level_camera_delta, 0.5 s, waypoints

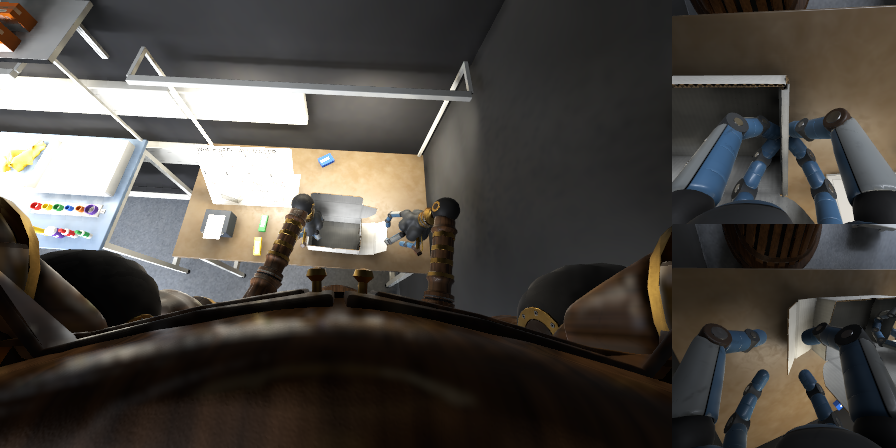R 250 971 332, -34 94 4, -59 -25 77, 74, tips 0 -47 179, 47 0 179, 0 47 179, -47 0 179. L -118 1072 381, 0 100 0, -78 0 -63, 14, tips 0 19 170, 16 -3 170, 4 -14 169, -14 5 168. Base. Head 2 69. Camera 1111, 0 93 36, 100 0 0

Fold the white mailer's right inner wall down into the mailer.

R531556498500499500492t500506499i491500498m500492499r509500498 L500501500500500500487t500496498i489501493m499510493r509497495 B500500500 E499500
